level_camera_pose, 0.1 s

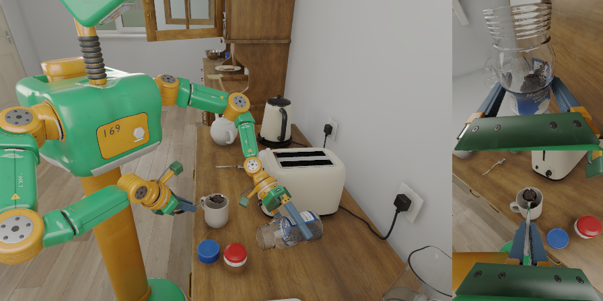R -99 510 571, 42 72 55, 65 19 -74, 10. L 196 529 475, 50 48 -72, -15 87 47, 73. Camera 1419, 0 49 87, 100 -1 0
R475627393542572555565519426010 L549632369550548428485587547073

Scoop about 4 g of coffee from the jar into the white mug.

R476626394532575558555535424000 L549632369550548428485587547064
